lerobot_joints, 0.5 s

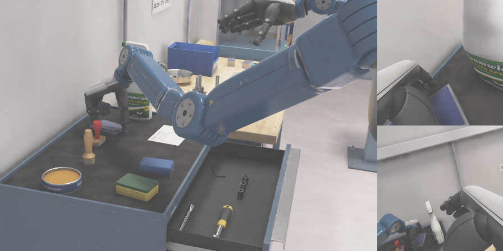R joints 56 37 -50 98 -105 41 -133, 829 -8 1301, -3 81 -58, 97 17 20, 136, tips 21 -15 175, 30 148 177, 6 149 178, -18 150 173, -40 147 146. L joints 48 15 -18 54 4 -67 35, 994 373 980, 1 0 -100, -89 -45 -1, 79, tips 22 3 178, 22 -132 180, 9 -62 102, -14 -58 91, -30 -56 82. Torso joints 573. Camera -553 1012 1631, 79 -49 -36, -50 -86 5
{"right_j1.pos": 56.4, "right_j2.pos": 37.4, "right_j3.pos": -49.7, "right_j4.pos": 97.9, "right_j5.pos": -105.3, "right_j6.pos": 40.5, "right_j7.pos": -132.6, "right_grip.pos": 100, "right_thumb_x.pos": 21.2, "right_thumb_y.pos": -15.5, "right_thumb_z.pos": 175.3, "right_index_x.pos": 29.9, "right_index_y.pos": 148.4, "right_index_z.pos": 177.0, "right_middle_x.pos": 5.6, "right_middle_y.pos": 149.2, "right_middle_z.pos": 177.9, "right_ring_x.pos": -17.8, "right_ring_y.pos": 149.7, "right_ring_z.pos": 172.7, "right_little_x.pos": -39.9, "right_little_y.pos": 147.0, "right_little_z.pos": 145.9, "left_j1.pos": 48.4, "left_j2.pos": 15.1, "left_j3.pos": -18.3, "left_j4.pos": 54.4, "left_j5.pos": 3.5, "left_j6.pos": -67.1, "left_j7.pos": 35.0, "left_grip.pos": 58, "left_thumb_x.pos": 21.8, "left_thumb_y.pos": 2.7, "left_thumb_z.pos": 178.0, "left_index_x.pos": 21.7, "left_index_y.pos": -132.4, "left_index_z.pos": 179.7, "left_middle_x.pos": 8.9, "left_middle_y.pos": -62.0, "left_middle_z.pos": 102.0, "left_ring_x.pos": -13.9, "left_ring_y.pos": -57.7, "left_ring_z.pos": 90.6, "left_little_x.pos": -30.3, "left_little_y.pos": -55.8, "left_little_z.pos": 82.3, "t1.pos": 572.7}

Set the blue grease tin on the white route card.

{"right_j1.pos": 56.4, "right_j2.pos": 37.4, "right_j3.pos": -49.7, "right_j4.pos": 98.0, "right_j5.pos": -105.4, "right_j6.pos": 40.5, "right_j7.pos": -132.5, "right_grip.pos": 100, "right_thumb_x.pos": 21.2, "right_thumb_y.pos": -15.5, "right_thumb_z.pos": 175.3, "right_index_x.pos": 29.9, "right_index_y.pos": 148.4, "right_index_z.pos": 177.0, "right_middle_x.pos": 5.6, "right_middle_y.pos": 149.1, "right_middle_z.pos": 178.0, "right_ring_x.pos": -17.8, "right_ring_y.pos": 149.7, "right_ring_z.pos": 172.7, "right_little_x.pos": -39.9, "right_little_y.pos": 147.0, "right_little_z.pos": 145.9, "left_j1.pos": 47.6, "left_j2.pos": 19.2, "left_j3.pos": -18.4, "left_j4.pos": 66.1, "left_j5.pos": 5.6, "left_j6.pos": -77.7, "left_j7.pos": 33.2, "left_grip.pos": 59, "left_thumb_x.pos": 21.9, "left_thumb_y.pos": 0.5, "left_thumb_z.pos": 177.2, "left_index_x.pos": 21.6, "left_index_y.pos": -133.3, "left_index_z.pos": 178.9, "left_middle_x.pos": 8.9, "left_middle_y.pos": -61.9, "left_middle_z.pos": 105.1, "left_ring_x.pos": -13.8, "left_ring_y.pos": -57.2, "left_ring_z.pos": 92.5, "left_little_x.pos": -30.3, "left_little_y.pos": -55.0, "left_little_z.pos": 84.7, "t1.pos": 572.8}
